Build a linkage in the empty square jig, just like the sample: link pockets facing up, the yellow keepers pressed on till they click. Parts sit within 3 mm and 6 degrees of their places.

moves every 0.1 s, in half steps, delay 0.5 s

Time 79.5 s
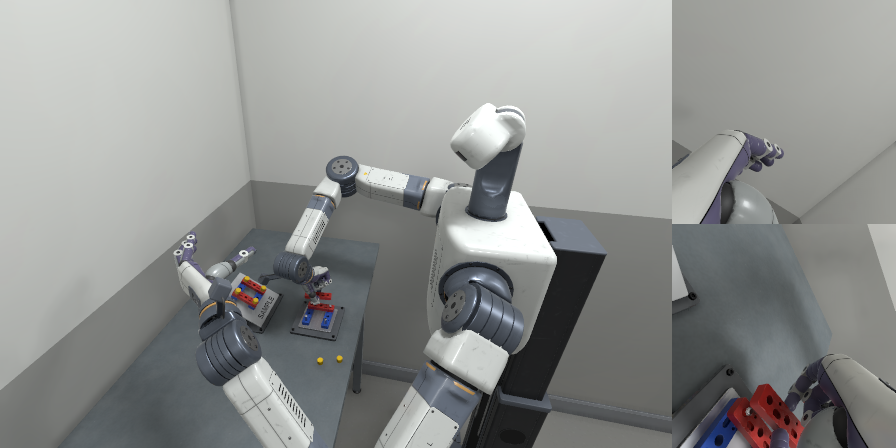C529 R488681454537593494515500599009t518530606i518563608m507545563r490542557l478541552e503597493 L445590391518487597598514483096t515512623i521394624m504394625r487393622l472396602e512659313

Rt500502499i500495498
Rt499501499i500496498
R500502500m500500501r500499501l501499501
R500506500504502501500
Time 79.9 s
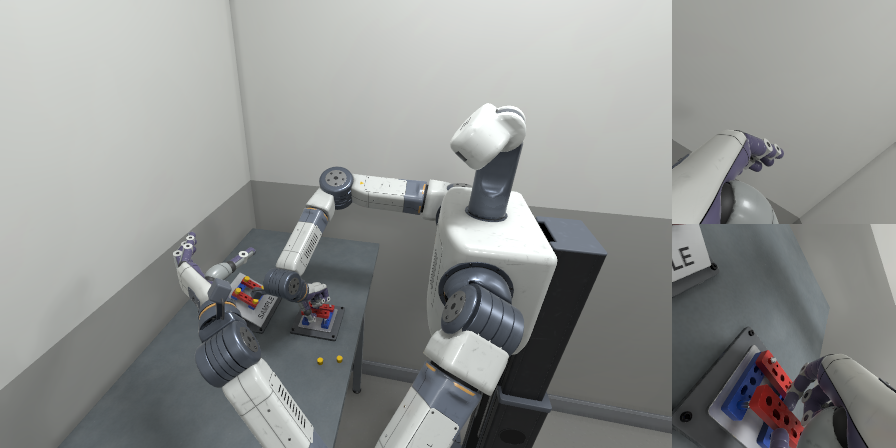C529 R487684445536593492522500598009t518530606i519563608m507545563r490543556l478542551e501600486 L445590391518487597598514483096t515512623i521394624m504394625r487393622l472396602e512659313

R500510500t500501499
R500510500
R500508500
R500506500
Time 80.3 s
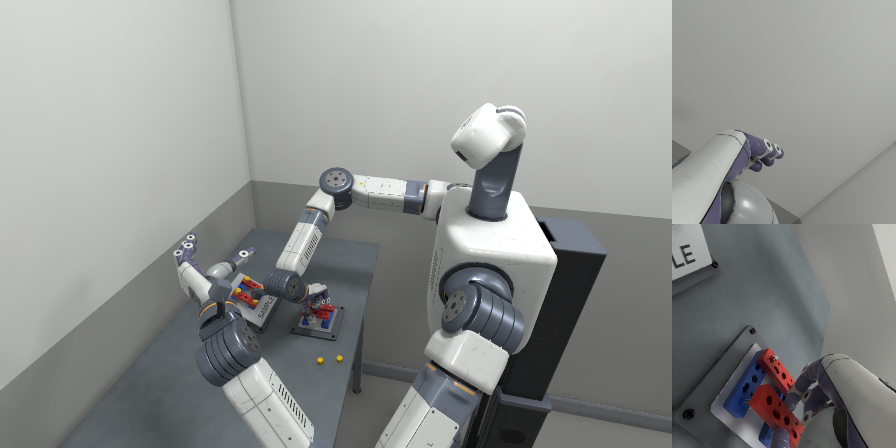C529 R487684446536593492522500598009t518530607i518563608m507545563r490543556l478542551e501600486 L445590391518487597598514483096t515512623i521394624m504394625r487393622l472396602e512659313

R500504500
hold
hold
hold
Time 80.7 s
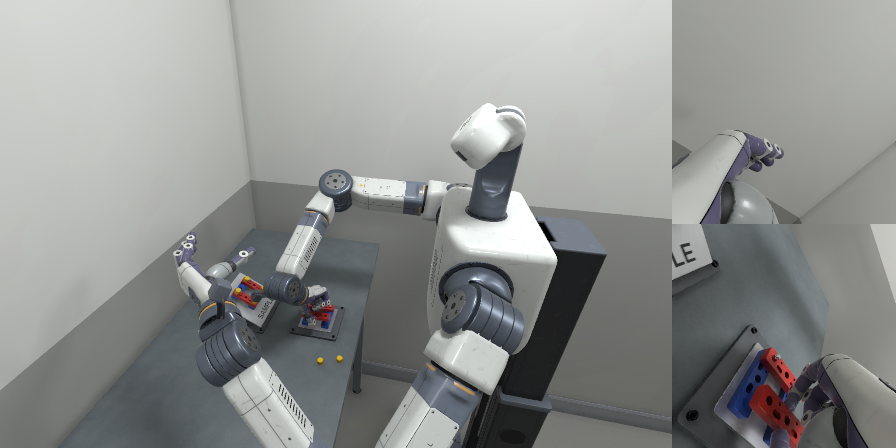C529 R487686446536593493523498597009t518530606i518563608m507545564r490542557l479541552e501602485 L445590391518487597598514483096t515512623i521394624m504394625r487393622l472396602e512659313

R500508500
R500514500
R500518500
R500516500
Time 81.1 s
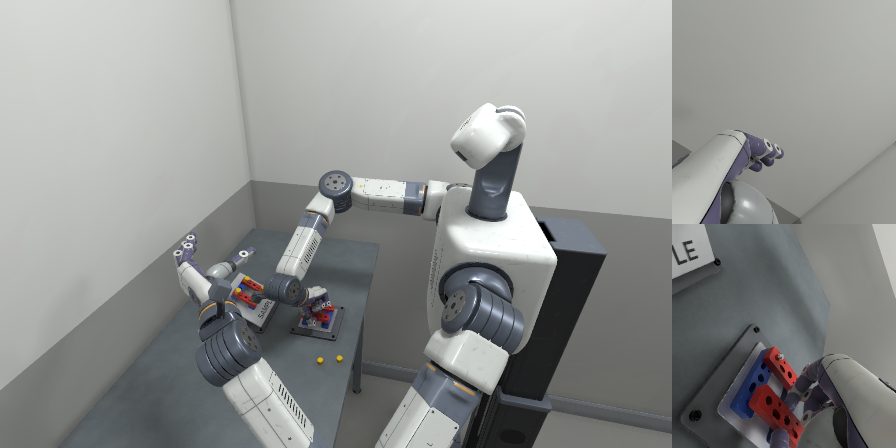C529 R487686446536593493523498597009t518530606i518563608m507545564r490542557l479541552e501602485 L445590391518487597598514483096t515512623i521394624m504394625r487393622l472396602e512659313

hold
R500502500
hold
hold
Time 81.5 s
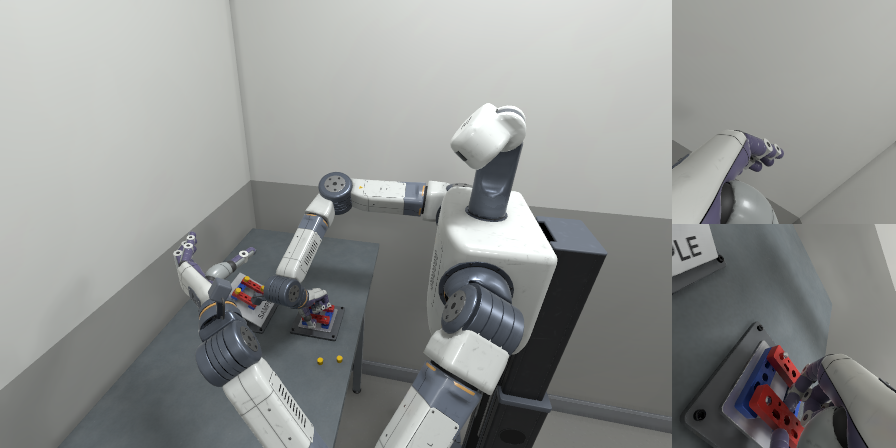C529 R487689446536593493523498597009t518530606i518563608m507545564r490542557l479541552e500604484 L445590391518487597598514483096t515512623i521394624m504394625r487393622l472396602e512659313

Ri500498499
Rt500500501i500499500
Rt500498500i500502500
Rt500495501i500504500
Rt500496500
Rt500498500i500503500m500500501r500500501l500500501
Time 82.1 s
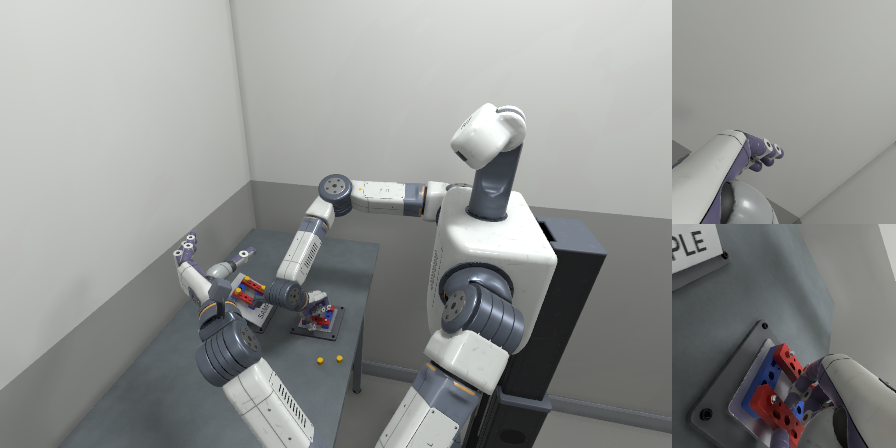C529 R487690446536593493523498597009t518530606i518563608m507545564r490542557l479541552e500605484 L445590391518487597598514483096t515512623i521394624m504394625r487393622l472396602e512659313

Rt499500499m500499505r500499504l500499504
Rm500500506
R500490500m500500506l500499502
R502470498502496500500m500500505r500500502l500500502
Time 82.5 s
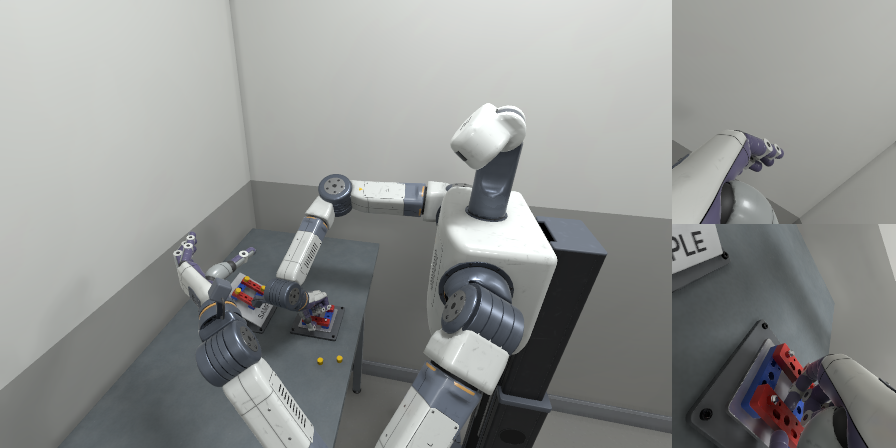C529 R487690446536593493523498597014t518526607i518566608m507545564r490542557l479541552e500605484 L445590391518487597598514483096t515512623i521394624m504394625r487393622l472396602e512659313

R503464495502488500500
R505474491500474498500r500500502l500500502
R506486489499466496500m500500501r499500502l500500502
R508490487499462496500e496482478
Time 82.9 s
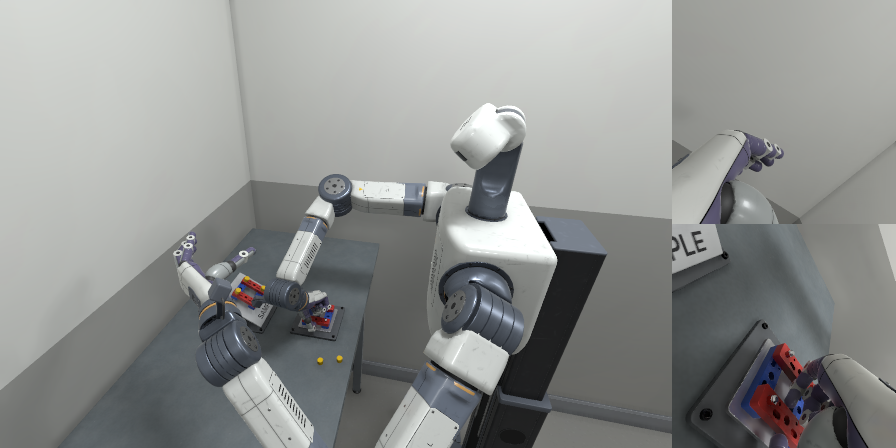C529 R487690446536593493523498597015t517526606i518568608m507544569r490541561l478540555e500604484 L445590391518487597598514483096t515512623i521394624m504394625r487393622l472396602e512659313

R510494486500462498500r500500502e496482474
R510496484502462498500l501499501
R510496484502462498500r500499501e497500482
R510498484500462498500r500499501e499506492
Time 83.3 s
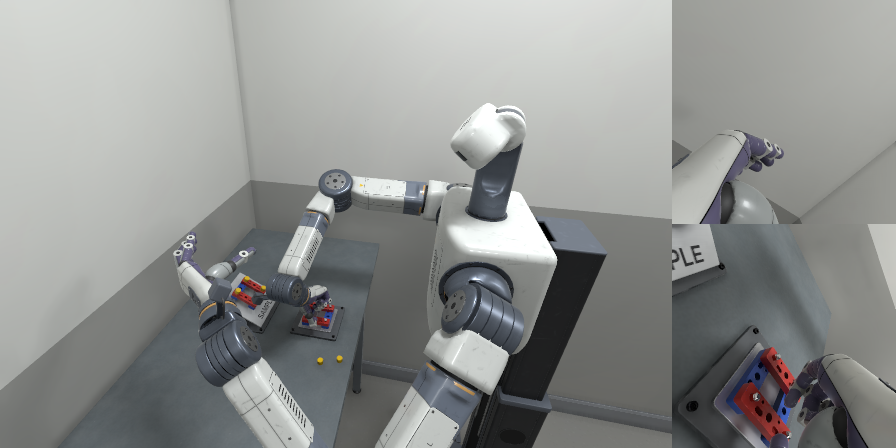C529 R488684445537593498510498599015t517526606i518568608m507544573r490541563l478540557e500600483 L445590391518487597598514483096t515512623i521394624m504394625r487393622l472396602e512659313

R510500484500464498500e500518498
R508498485502464498500e500522498 Le498500498
R510498484502462498500e498528502
R510500484502462498500e498522498
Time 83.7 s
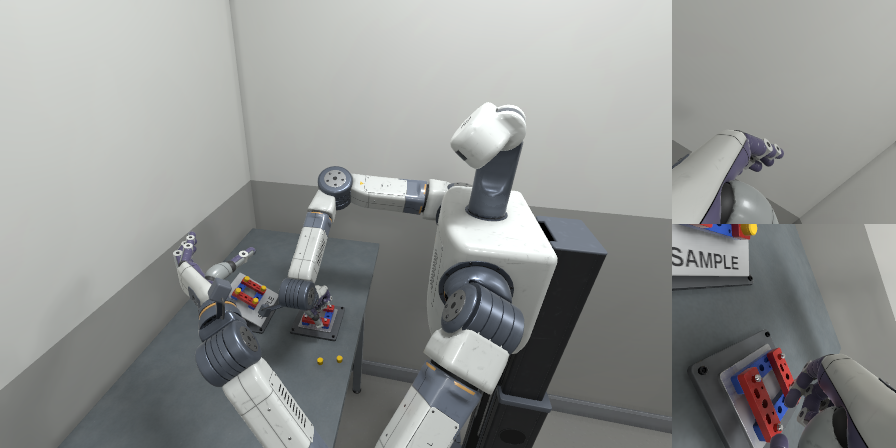C529 R490682441538592511478497597015t517526606i518568608m507544574r490541565l479539559e499597478 L445590391518487597598514483096t515512623i521394624m504394625r487393622l472396602e512659313

R511502484502462498500e500526500
R510500484502464498500e500520502
R508500485502464498500e501522504
R508500485502462498500e502524498
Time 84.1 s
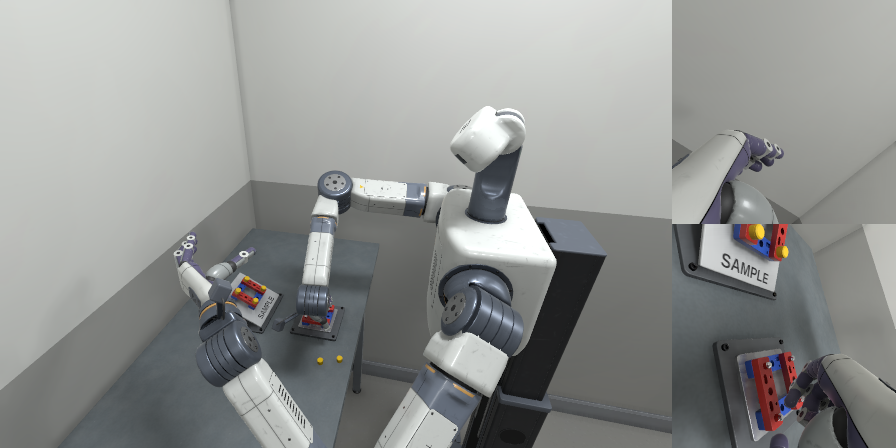C529 R491682439535591521455497589015t517526606i518568608m507544574r490540566l479539559e499602478 L445589391518487597598514483096t515512623i521394624m504394625r487393622l472396602e512659312

R510500484502462500500e501518496
R511500484502464500500e501518496
R511502484502464498500e502520498
R510502484502462498500e502520502
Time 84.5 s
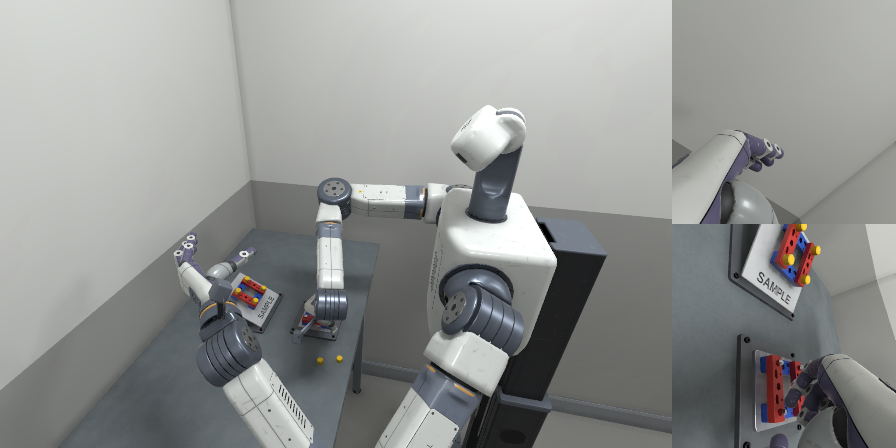C529 R493682436530590531431498573015t517526606i518568608m507544574r490540566l479539559e499607478 L445589391518487597598514483096t515512623i521394624m504394625r487393622l472396602e511659312

R508502485502462500500e502514500
R510502484502462500500e500504500
R510502484502464500500e500500498
R510502484502464500500e501506504
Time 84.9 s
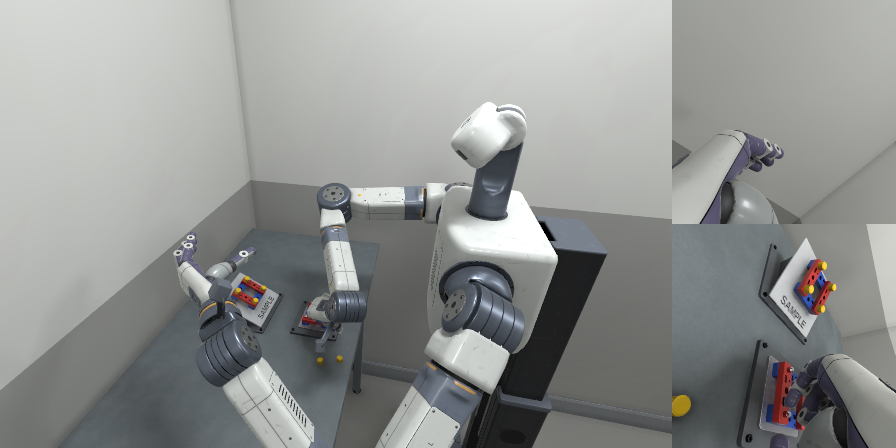C529 R495682432520589540412498548015t517526606i518568608m507544574r490540566l479539559e500611478 L446590391518487597598514483096t515512623i521394624m504394625r487393622l472396602e512659312

R509504482502462500500e500504502
R510506484502462500500e501504504
R508504485502462500500e500496502
R508506485502462500500e501500506
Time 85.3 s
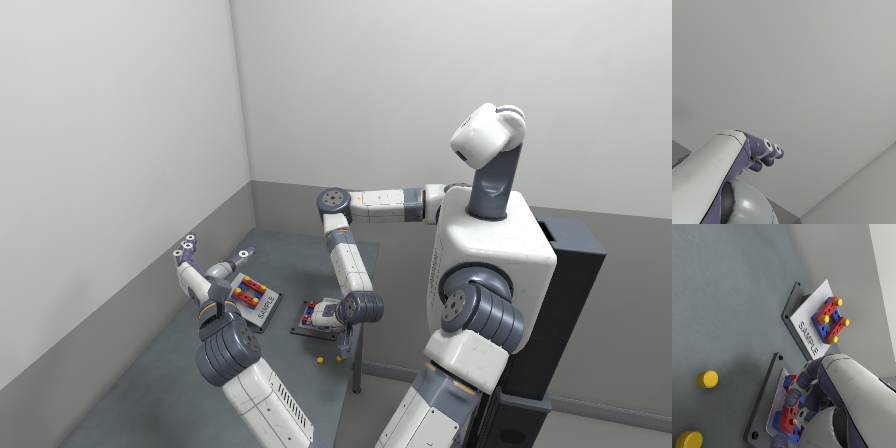C529 R497682429509589545403498524015t517526606i518568608m507544574r490540566l479539559e500612478 L445590391518487597598514483096t515512623i521394624m504394625r487393622l472396602e512659312

R510506484502464502500e500498502
R510508486502464502500
R508510487502462502500
R508512487502462500500
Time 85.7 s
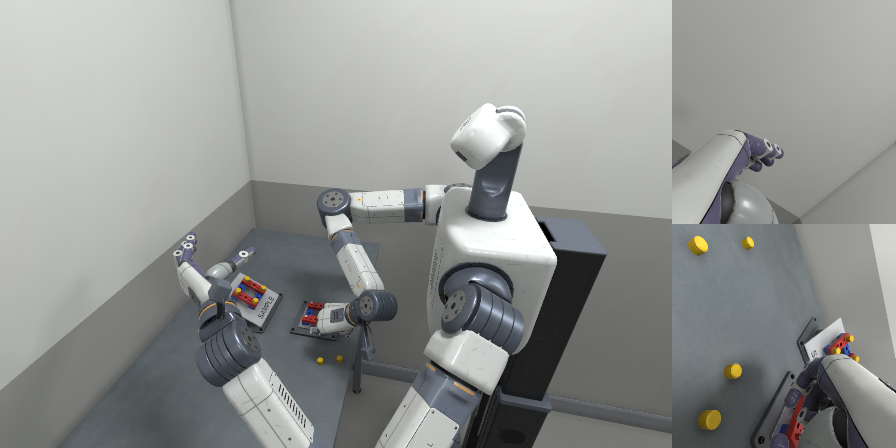C529 R498683426496588548400498496015t517526606i518568608m507544574r490540566l479539559e500613478 L445590391518487597598514483096t515512623i521394624m504394625r487393622l472396602e512659312

R506512487502462500500
R506514489502462500500e503500518
R505514491500462502500e508520535
R507516491500464502500e512536545
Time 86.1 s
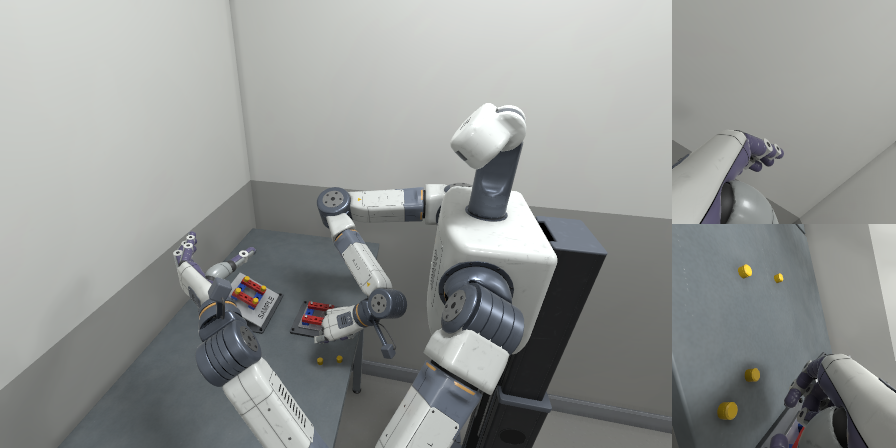C529 R499684423482587547405497469015t517526606i518568608m507544574r490540566l479539559e500611478 L445590391518487597598514483096t515512623i521394624m504394625r487393622l472396602e512659312

R507516491500464502500e516540546
R507514491500462502500e520538549
R505510493500470502500e517528542
R501506496500486500500e510514521
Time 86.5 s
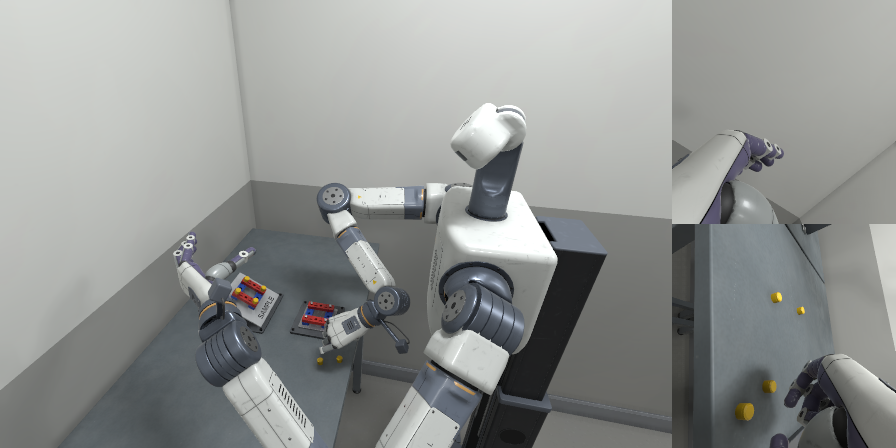C529 R500687419469586542418498443015t517526606i518568608m507544574r490540566l479539559e500611482 L445590391518487597598514483096t515512623i521394624m504394625r487393622l472396602e512659312

hold
hold
hold
R500512502e508522509
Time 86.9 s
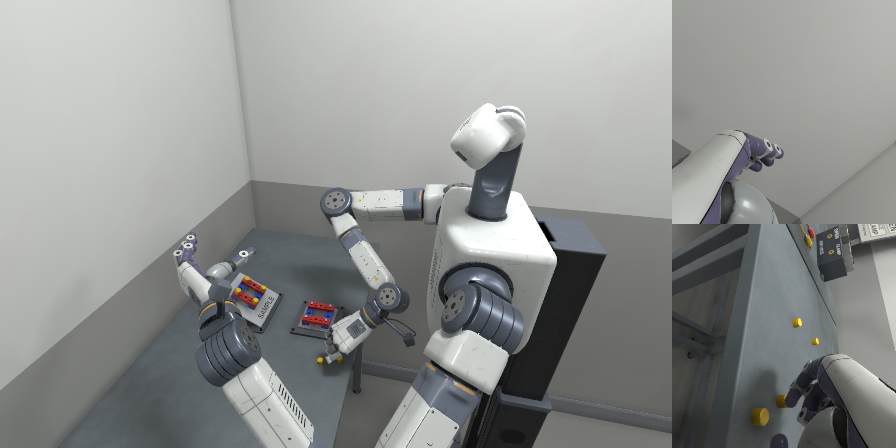C529 R501690417458585532436498423015t517526606i518568608m507544574r490540566l479539559e504619491 L445590391518487597598514483096t515512623i521394624m504394625r487393622l472396602e512659312

R500524502e517546517
R500524502e517544517
R500518500e512530512
Re507518507
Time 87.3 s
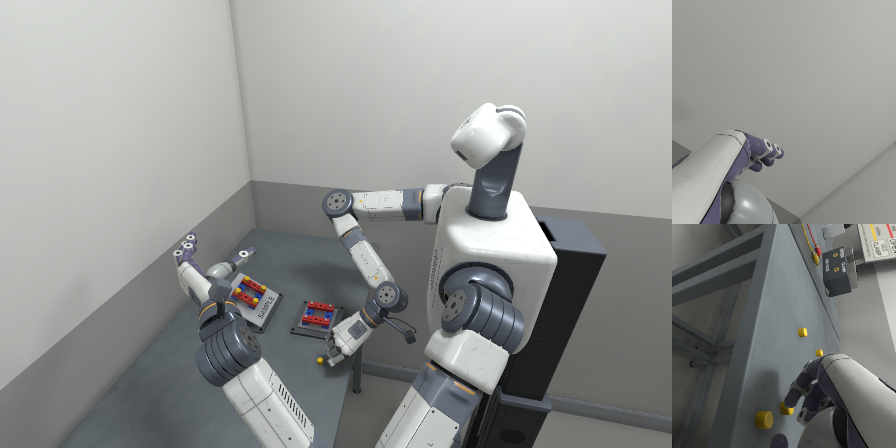C529 R501691417457585531439498421015t517526606i518568608m507544574r490540566l479539559e504619492 L445590391518487597598514484096t515512623i521394624m504394625r487393622l472396602e512659312

R500504500
hold
R500500500
Rt500505500i500495500
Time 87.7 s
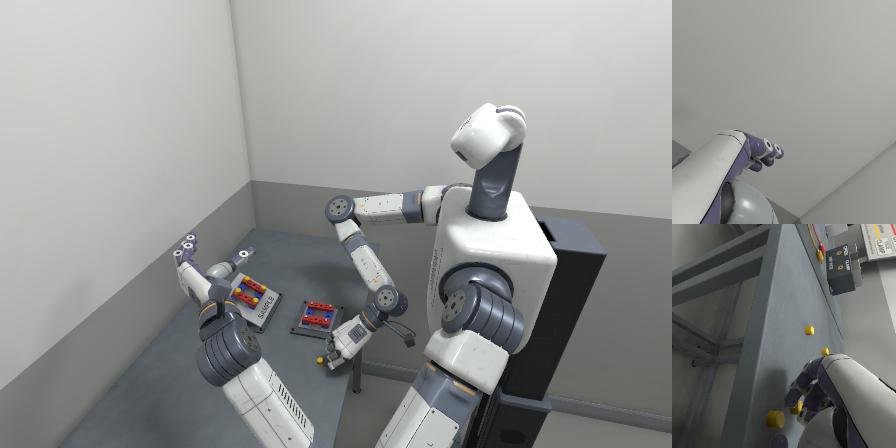C529 R501695417457585531439498421015t517526606i518568608m507544574r490540566l479539559e507627495 L445590391518487597598514483096t515512623i521394624m504394625r487393622l472396602e512659312

hold
Ri500495500
Ri501494500
Rt501501500
Rt501502500i501494500
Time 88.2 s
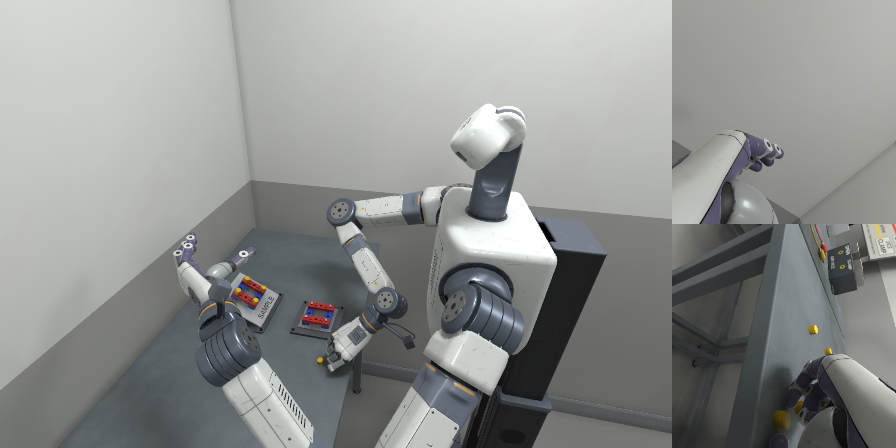C529 R501696417457585531439498421014t517526606i518567608m507544574r490540566l479539559e508628496 L445590391518487597598514483096t515512623i521394624m504394625r487393622l472396602e512659312

Rt501500500i500499499
Rt500501499i500497498r500500499
Rt500504498i501496497m500500497r500500497l500500498
Rt500505497i501494497l501500497
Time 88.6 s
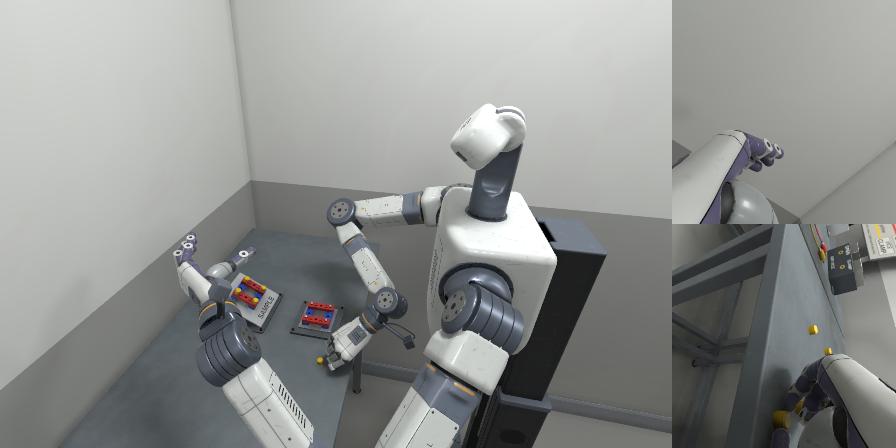C529 R501696417457585531439498421006t517531606i518560608m507544574r490540566l479539559e508628495 L445590391518487597598514483096t515512623i521394624m504394625r487393622l472396602e512659312

R500496500m500500497r500500497
R500478500t500505498i501493497m500500497r500500497l501501497e506502509
R498456502m500500497r500500497e510502521
R490438514m500500497r500500497l500500498e506478534
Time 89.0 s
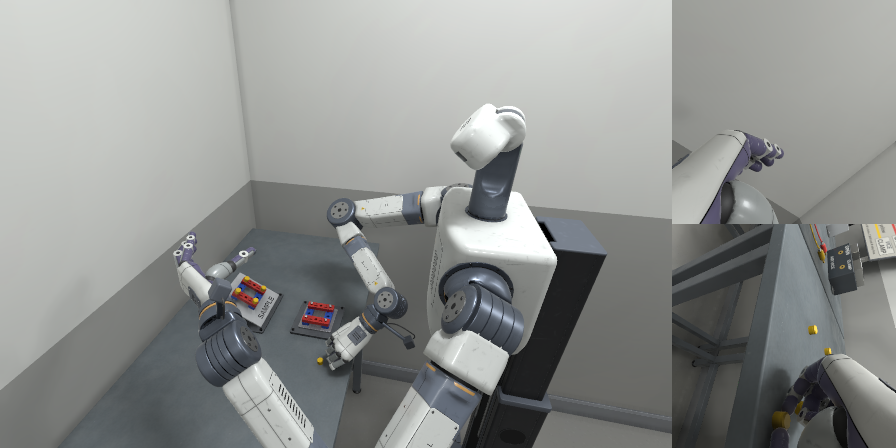C529 R501696417457585531439498421005t518531606i518558608m507544573r490540565l479539559e508628495 L445590391518487597598514483096t515512623i521394624m504394625r487393622l472396602e512659312

R477434530m500500497r500500497l500500498e505452542
R458452554e518440568
R445478570m500500497r500501498l500501498e535446585
R436492580e547454587
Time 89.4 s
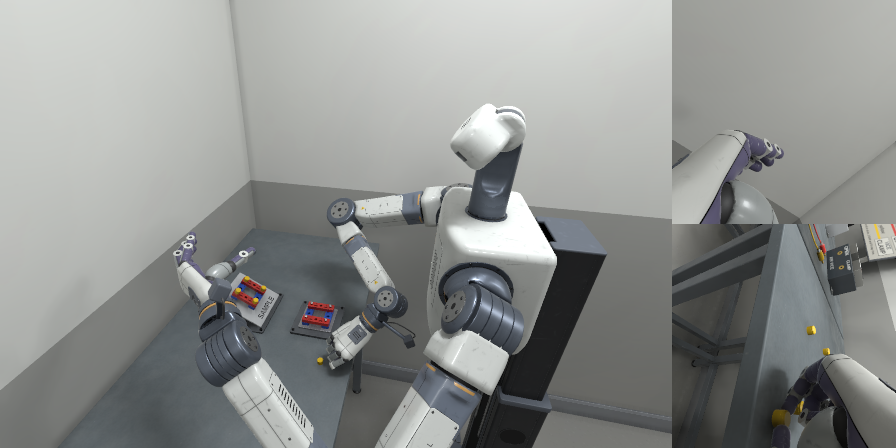C529 R501692417457585531439497421003t518533606i518558608m507544569r490540561l479540555e509628498 L445590391518487597598514484096t515512623i521394624m504394625r487393622l472396602e512659312

R436498580e550458581
R440502577m500501498r499501499l500501499e550464569
R445506570e546472557
R458512554e535486539
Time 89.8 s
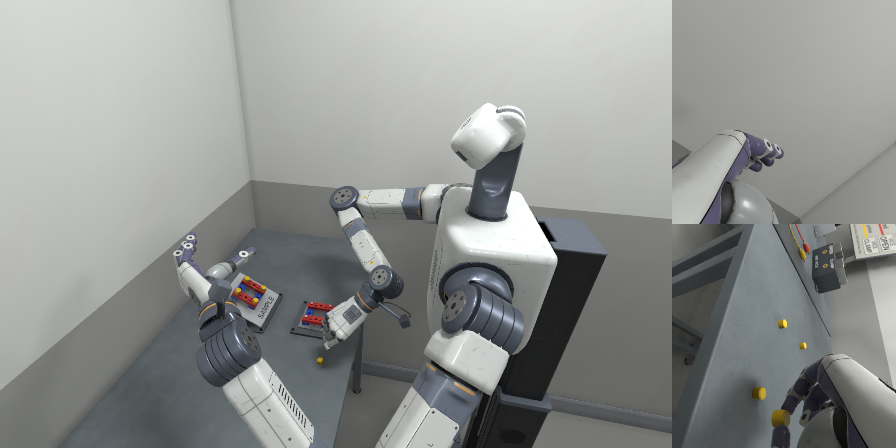C529 R495681425457585531439498421003t518533606i518558608m507544566r490540558l479540553e513618511 L445590391518487597598514484096t515512623i521394624m504394625r487393622l472396602e512659312

R472518537r500501499e522498523
R487514518
R495506505
hold
